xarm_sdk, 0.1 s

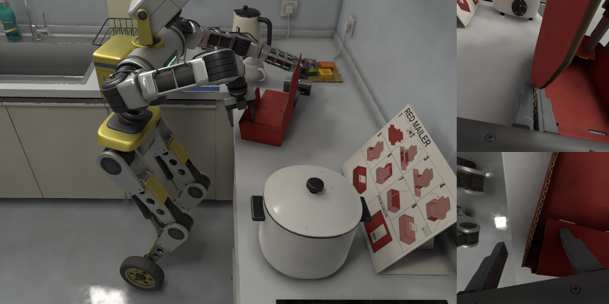R 337 89 66, 16 5 -99, 88 45 16, 70. L 501 279 54, -2 -96 -27, -100 2 0, 2. Base. Camera 573 -1060 896, -18 74 -64, 97 26 2
right.set_servo_cartesian([336.9, 88.6, 66.5, 170.6, 1.3, 117.0])
right.set_gripper_position(541)
left.set_servo_cartesian([500.5, 279.3, 53.7, 179.2, -74.1, -90.6])
left.set_gripper_position(19)
base.move(0.0, 0.0, 0.0)

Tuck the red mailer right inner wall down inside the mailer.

right.set_servo_cartesian([341.8, 93.3, 65.5, 171.1, 1.2, 110.8])
left.set_servo_cartesian([499.7, 278.8, 46.6, 177.8, -74.5, -88.9])
left.set_gripper_position(0)
base.move(0.1, 0.1, 0.0)
